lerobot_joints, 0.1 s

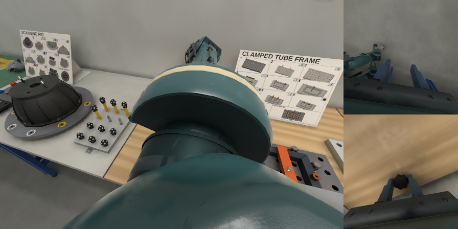R joints 75 90 -133 27 -35 68 -148, 127 -814 869, 0 1 -100, 96 -29 0, 38. L joints 76 89 -75 121 -90 91 129, 342 394 993, 1 0 -100, 99 12 1, 54. Torso joints 420. Base. Head -75 45. Camera 50 -79 1350, 18 -68 -71, -97 -26 0
{"right_j1.pos": 74.9, "right_j2.pos": 89.6, "right_j3.pos": -133.0, "right_j4.pos": 26.9, "right_j5.pos": -35.0, "right_j6.pos": 67.7, "right_j7.pos": -147.7, "right_grip.pos": 35, "left_j1.pos": 76.3, "left_j2.pos": 88.6, "left_j3.pos": -75.0, "left_j4.pos": 121.3, "left_j5.pos": -90.0, "left_j6.pos": 91.0, "left_j7.pos": 129.3, "left_grip.pos": 49, "t1.pos": 420.1, "forward.pos": 0.0, "left.pos": 0.0, "turn_left.pos": 0.0, "pan.pos": -75.0, "tilt.pos": 45.0}

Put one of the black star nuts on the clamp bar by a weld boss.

{"right_j1.pos": 81.2, "right_j2.pos": 93.7, "right_j3.pos": -123.9, "right_j4.pos": 30.6, "right_j5.pos": -51.3, "right_j6.pos": 70.7, "right_j7.pos": -143.3, "right_grip.pos": 0, "left_j1.pos": 76.3, "left_j2.pos": 88.7, "left_j3.pos": -75.0, "left_j4.pos": 121.3, "left_j5.pos": -90.0, "left_j6.pos": 90.9, "left_j7.pos": 129.3, "left_grip.pos": 49, "t1.pos": 420.1, "forward.pos": -0.1, "left.pos": 0.1, "turn_left.pos": 0.0, "pan.pos": -75.0, "tilt.pos": 45.0}
